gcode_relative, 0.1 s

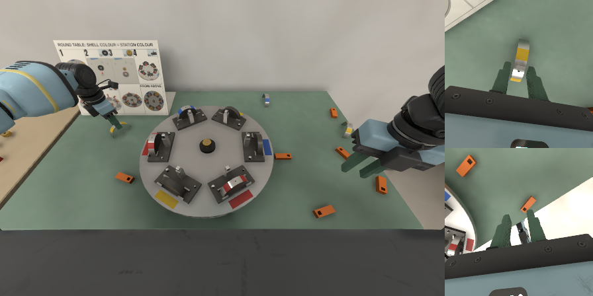R 344 -312 1004, 0 0 -100, -40 -92 0, 29. L 631 447 867, 1 0 -100, -62 -79 -1, 29. Base. Head 0 54. Camera 182 0 1313, 59 0 -81, 0 -100 0

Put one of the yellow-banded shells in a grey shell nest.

T2 G91 G1 X0.5 Y0.0 Z-0.4
